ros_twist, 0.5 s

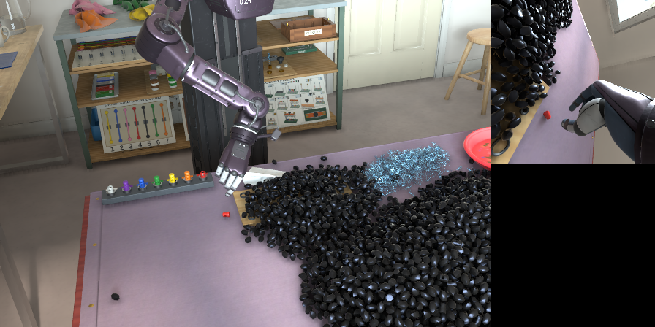R 465 -309 78, -28 -32 -91, 82 -57 -5, 9, tips 13 24 104, 13 55 105, 5 37 62, -8 33 55, -18 33 50. Base. Camera 1402 -781 733, -76 42 -49, 52 85 -7

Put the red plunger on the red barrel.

twist: {linear: {x: 0.004, y: -0.001, z: -0.071}, angular: {x: -0.17, y: 0.04, z: -0.07}}
gripper: {position: 0.009}
thumb: {thumb_x: 0.000, thumb_y: 0.000, thumb_z: 0.000}
index: {index_x: 0.000, index_y: 0.000, index_z: 0.000}
middle: {middle_x: 0.000, middle_y: 0.000, middle_z: 0.000}
ring: {ring_x: 0.000, ring_y: 0.000, ring_z: 0.000}
little: {little_x: 0.000, little_y: 0.000, little_z: 0.000}
cmd_vel: {linear: {x: 0.000, y: 0.000}, angular: {z: 0.000}}
